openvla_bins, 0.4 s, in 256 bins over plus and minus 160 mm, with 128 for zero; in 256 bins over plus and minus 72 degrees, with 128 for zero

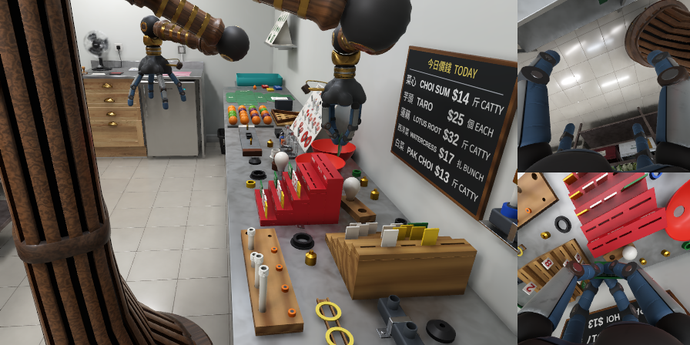R 244 -101 1084, 2 93 38, 91 -18 38, 6, tips 0 -12 178, 11 0 179, -1 14 178, -14 1 179. L -420 -302 1504, -2 92 40, 50 35 -79, 195, tips 0 110 179, 110 0 179, 0 -110 179, -110 0 179. Base. Camera 602, 2 -92 -39

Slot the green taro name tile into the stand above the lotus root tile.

82 114 200 129 97 118 0 128 129 127 128 128 128 129 129 128 128 128 128 128 128 128 128 128 128 255 128 128 128 128 128 128 128 128 128 128 128 128 128 128 128
